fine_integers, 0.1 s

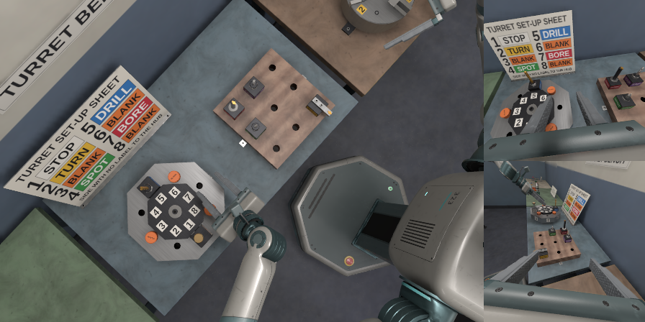R 464 -385 287, 47 67 -57, 82 -57 0, 128. L 620 202 203, 72 -15 -68, -20 -98 1, 61. Camera 555 159 1221, 3 -6 -100, -86 -51 1
46439,-38523,28654,-21830,-11326,-11365,12800,61966,20170,20346,27887,-2736,12175,6064

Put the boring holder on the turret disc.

46432,-38522,28619,-21814,-11318,-11371,12800,64041,13112,20459,27961,-2771,12042,6064
